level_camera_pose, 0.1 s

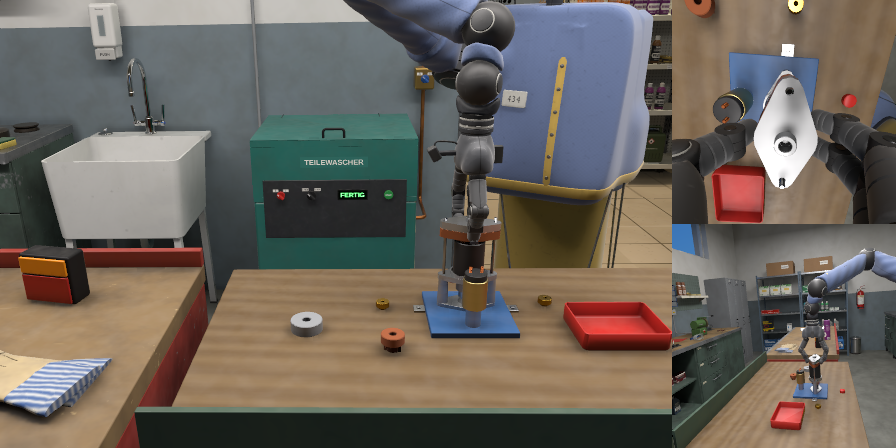R 245 400 1071, 0 100 0, 2 0 100, 48, tips 0 -36 176, 15 34 178, -15 34 178. Base. Camera 578, -1 34 94, 100 2 0
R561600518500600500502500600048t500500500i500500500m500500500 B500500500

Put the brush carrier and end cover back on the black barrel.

R561601518500600500502500600033t500528491i500477493m500476493
